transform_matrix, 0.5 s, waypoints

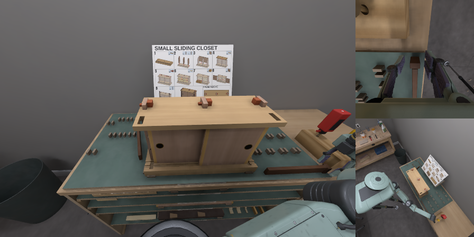R 482 -658 53, 0 0 -100, -100 1 0, 48. Base. Camera 242 -5 511, 80 -4 -60, -6 -100 0
matrix: -0.008 -1.000 -0.002 0.482 -1.000 0.008 0.001 -0.658 -0.001 0.002 -1.000 0.053; gripper: 0.048
base: 0.000 0.000 0.000

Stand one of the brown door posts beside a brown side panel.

matrix: -0.009 -1.000 0.000 0.481 -1.000 0.009 0.001 -0.657 -0.001 0.000 -1.000 0.035
